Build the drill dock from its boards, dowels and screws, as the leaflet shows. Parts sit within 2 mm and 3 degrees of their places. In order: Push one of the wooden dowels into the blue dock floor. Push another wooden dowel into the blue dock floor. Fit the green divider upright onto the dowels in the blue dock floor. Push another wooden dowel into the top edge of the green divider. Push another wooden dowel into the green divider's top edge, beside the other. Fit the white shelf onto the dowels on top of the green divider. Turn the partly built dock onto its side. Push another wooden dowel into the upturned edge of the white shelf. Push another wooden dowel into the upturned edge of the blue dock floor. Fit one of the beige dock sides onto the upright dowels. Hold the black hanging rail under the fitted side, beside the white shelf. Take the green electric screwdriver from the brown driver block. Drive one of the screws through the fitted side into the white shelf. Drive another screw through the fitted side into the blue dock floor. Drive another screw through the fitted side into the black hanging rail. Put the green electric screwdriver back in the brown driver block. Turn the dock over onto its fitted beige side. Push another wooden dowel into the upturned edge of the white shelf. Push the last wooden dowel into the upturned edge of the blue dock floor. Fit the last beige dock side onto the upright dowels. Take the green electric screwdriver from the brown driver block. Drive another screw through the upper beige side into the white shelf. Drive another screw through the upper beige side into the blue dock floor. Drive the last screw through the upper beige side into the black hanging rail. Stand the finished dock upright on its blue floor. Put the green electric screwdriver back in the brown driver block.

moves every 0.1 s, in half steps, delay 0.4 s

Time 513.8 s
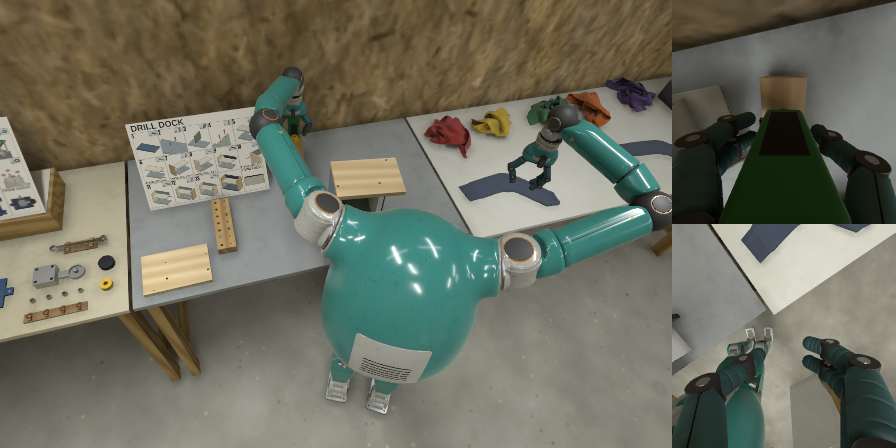C554 R654729464500600499597500477040t500471645i512528647m488528647e693681401 L479772552500600501600500505059t500538646i512461647m488463647e465702479

L499398483
L496418456
L493436427499500499500e439456445
L490452403e424462429
L491464390497500497500e422474419
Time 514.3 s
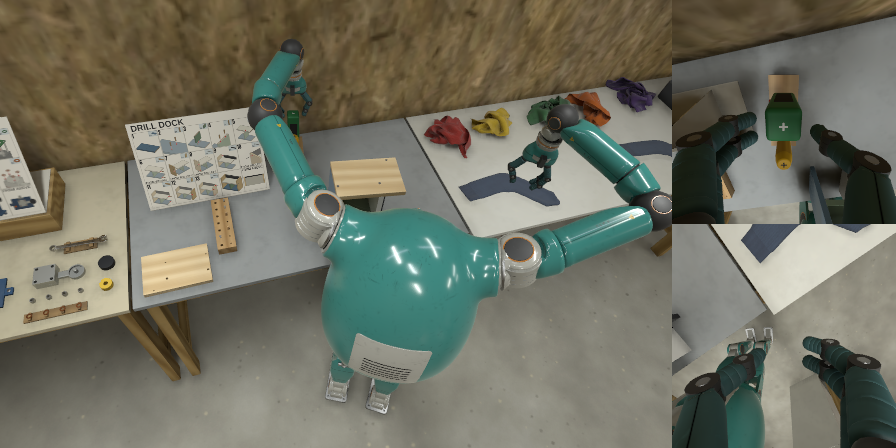C554 R654729464500600499597500477040t500471645i512528647m488528647e693681401 L479746552500600501600500506058t500538646i512462647m488463647e465692478

L489478383e424486414
L491482384499500499500e431490409
L493494394
L494504408499500501500
L495510431
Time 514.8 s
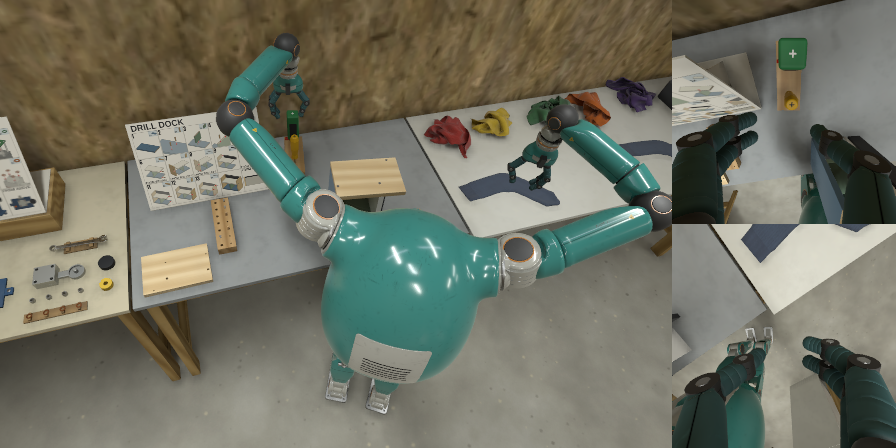C554 R654729464500600499597500477040t500471645i512528647m488528647e693681401 L477731528501600501600499505058t500538646i512463647m488463647e449682462

L496510453
L499508477
hold
L500500500
L500500500500500500500
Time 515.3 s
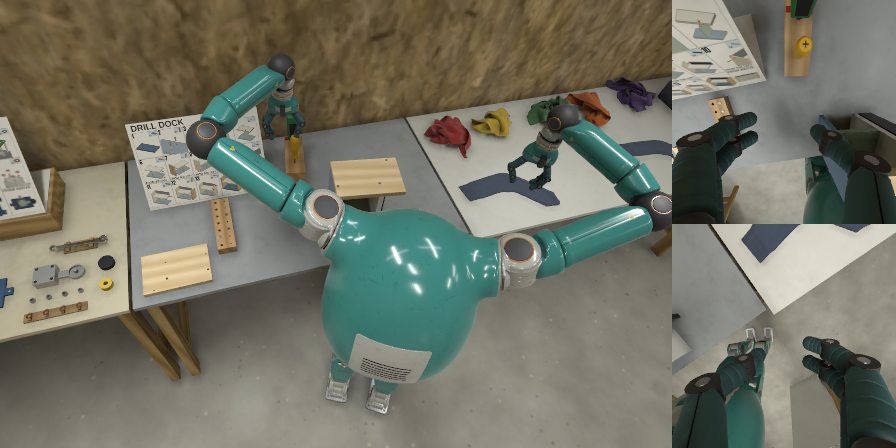C554 R654729464500600499597500477040t500471645i512528647m488528647e693681401 L474731504500600501600500505058t500538646i512463647m488463647e435681442

hold
hold
B498502499
B494505496
B490509493
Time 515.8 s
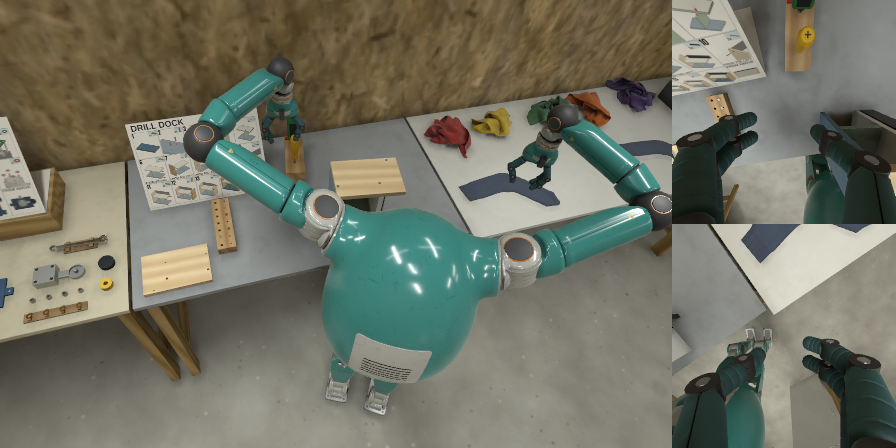C554 R654729464500600499597500477040t500471645i512528647m488528647e693681401 L474731502500600501600500505058t500538646i512463647m488463647e434681439

B486512490
B483515488
B479519486
B475522483
B472525480
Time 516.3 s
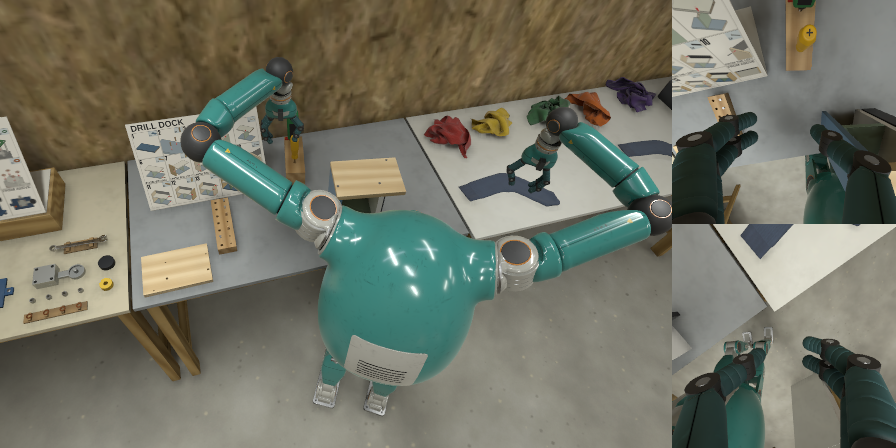C554 R652729461500600499597500475040t500471645i512528647m488528647e690681398 L473731501500600501600500504058t500538646i512463647m488463647e432681439

B470527478
B467530476
B464532475
B462535474
B460536472
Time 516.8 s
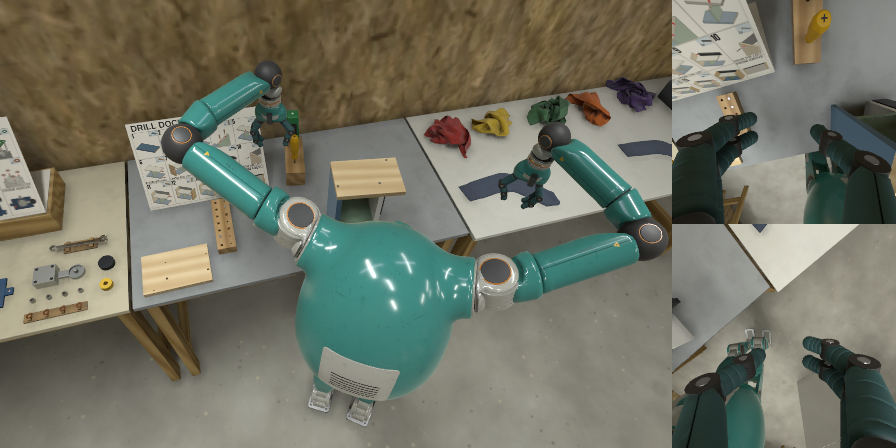C554 R642729445500600499595500469040t500471645i512528647m488528647e677681381 L466731497500600501600500498058t500538646i512463647m488463647e422681437

B459537471
B458538470
B457540469
B457540469
B457540469
